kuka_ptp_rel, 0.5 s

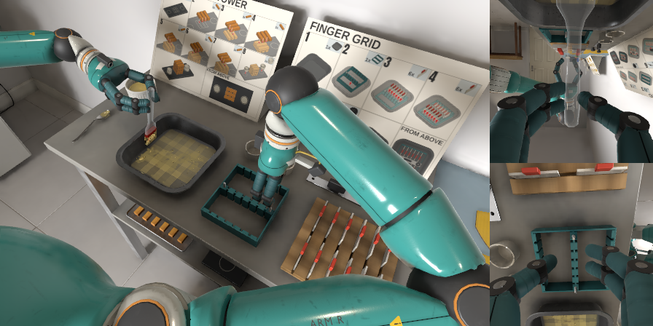R joints 128 101 -74 123 115 -98 -113, 400 -304 113, 0 1 -100, -97 24 0, 33, tips 0 -26 146, 12 24 147, -12 24 147. L joints 121 72 -86 96 -2 54 2, 496 6 175, -25 -94 -24, 97 -26 2, 12, tips 0 16 145, 12 -13 146, -12 -13 146. Torso joints 340. Camera 68 -328 594, 61 15 -78, 29 -96 4

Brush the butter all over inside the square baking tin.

R: PTP_REL {A1 0.02, A2 -0.03, A3 0.02, A4 0.02, A5 0.01, A6 -0.02, A7 0.06}
R: GRIP(33.0)
L: PTP_REL {A1 -0.56, A2 0.67, A3 0.13, A4 -0.34, A5 -0.06, A6 1.02, A7 -0.42}
L: GRIP(0.0)
